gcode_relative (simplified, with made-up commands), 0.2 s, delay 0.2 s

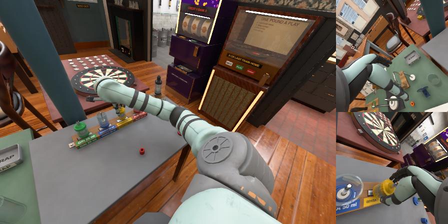R 552 -319 90, -1 0 -100, 61 -79 -1, 49, tips 12 8 104, 18 70 106, 3 70 105. L 516 205 284, 0 0 -100, -100 0 0, 81, tips 13 10 103, 18 -89 104, 3 -90 105. Base. Head -52 37. Camera 119 -69 515, 40 -63 -67, -78 -61 11

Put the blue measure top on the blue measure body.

T1 G91 G1 X-4.3 Y-8.2 Z21.9 A0.0 B0.0 C3.2 S49.2
T2 G91 G1 X0.0 Y0.4 Z-0.1
